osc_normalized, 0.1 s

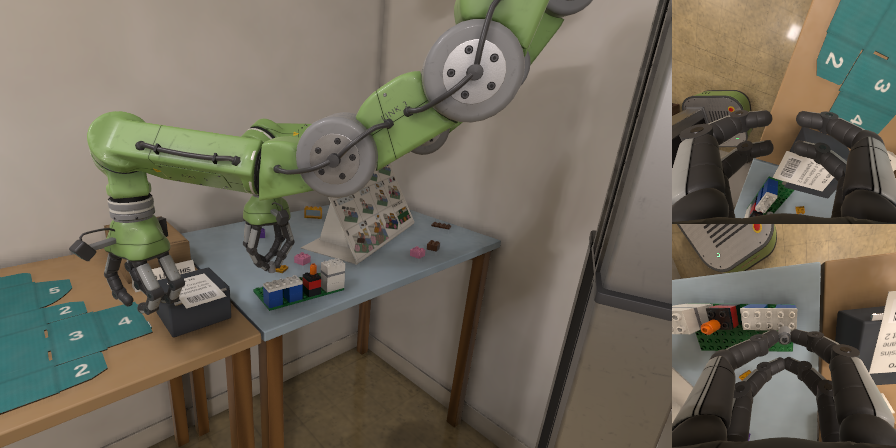R 520 90 98, -1 -1 -100, 44 90 -1, 9, tips 19 -12 146, 18 14 145, -18 5 146, -18 -5 145. L 542 367 122, -1 0 -100, 100 -4 -1, 23, tips 19 19 130, 18 -20 130, -18 -19 131, -18 19 131. Base. Camera 12 703 467, 46 -82 -34, -87 -50 3

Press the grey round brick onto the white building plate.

[0.004, 0.005, -0.029, -0.003, -0.004, -0.009, 1.00, 0.000, 0.000, 0.000, 0.000, 0.000, 0.000, 0.000, 0.000, 0.000, 0.000, 0.000, 0.000, 0.000, 0.000, 0.000, 0.000, 0.000, 0.000, 0.64, 0.000, 0.000, 0.000, 0.000, 0.000, 0.000, 0.000, 0.000, 0.000, 0.000, 0.000, 0.000, 0.000, 0.000, 0.000]
